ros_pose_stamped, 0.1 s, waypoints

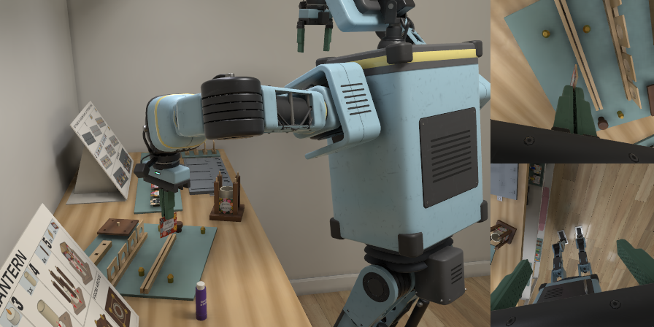R 417 -113 491, 0 0 -100, 0 -100 0, 110. L 220 543 143, 1 0 -100, 97 23 1, 1. Base. Camera -634 963 578, 76 -57 -31, -60 -80 1
right_pose: {position: {x: 0.4171, y: -0.1132, z: 0.4909}, orientation: {x: -1.000, y: 0.000, z: -0.001, w: 0.000}}
right_gripper: {position: 0.1100}
left_pose: {position: {x: 0.2205, y: 0.5426, z: 0.1428}, orientation: {x: 0.620, y: 0.785, z: 0.003, w: 0.003}}
left_gripper: {position: 0.0013}
base: {forward: 0.0000, left: 0.0000, turn_left: 0.000}

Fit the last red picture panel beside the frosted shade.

right_pose: {position: {x: 0.4171, y: -0.1131, z: 0.4915}, orientation: {x: -1.000, y: 0.001, z: -0.010, w: -0.001}}
left_pose: {position: {x: 0.2389, y: 0.5165, z: 0.1500}, orientation: {x: 0.709, y: 0.705, z: 0.004, w: 0.003}}
left_gripper: {position: 0.0003}
base: {forward: -0.0004, left: 0.0001, turn_left: 0.001}
